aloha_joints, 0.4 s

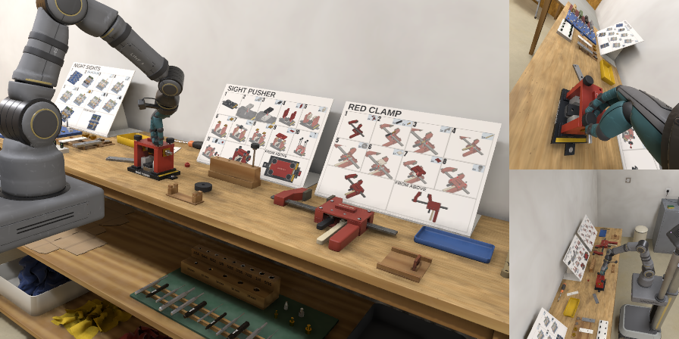R joints -5 13 -20 116 53 53 -106, 446 12 115, 0 0 -100, 53 85 0, 14, tips 5 26 104, 21 51 105, 6 55 105. Torso joints 559. Base. Camera -444 -924 422, 80 53 -28, 57 -82 7
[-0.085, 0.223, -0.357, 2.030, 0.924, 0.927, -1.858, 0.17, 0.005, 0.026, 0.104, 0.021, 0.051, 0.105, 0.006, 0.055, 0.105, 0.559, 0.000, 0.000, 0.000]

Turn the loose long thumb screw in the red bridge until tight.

[-0.086, 0.225, -0.358, 2.023, 0.919, 0.928, -1.858, 0.23, 0.005, 0.023, 0.104, 0.021, 0.054, 0.105, 0.005, 0.056, 0.105, 0.559, 0.000, 0.000, 0.000]
